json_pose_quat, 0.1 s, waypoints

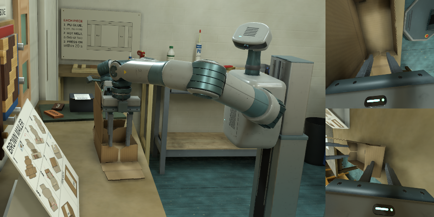R 643 -21 69, -6 63 -78, 10 -77 -63, 42. L 614 245 77, 1 0 -100, -99 -12 -1, 50. Base. Camera 674 1582 551, -15 -96 -25, -99 14 6
{"right": {"position": [0.643, -0.021, 0.069], "rotation": [0.335, -0.941, -0.056, 0.010], "gripper": 0.042}, "left": {"position": [0.614, 0.245, 0.077], "rotation": [0.004, -0.747, 0.664, -0.004], "gripper": 0.050}, "base": [0.000, 0.000, 0.000]}

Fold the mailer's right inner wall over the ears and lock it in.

{"right": {"position": [0.631, 0.021, 0.077], "rotation": [0.343, -0.938, -0.036, -0.043]}, "left": {"position": [0.613, 0.247, 0.064], "rotation": [-0.001, -0.750, 0.662, 0.000], "gripper": 0.052}, "base": [-0.001, 0.000, 0.000]}
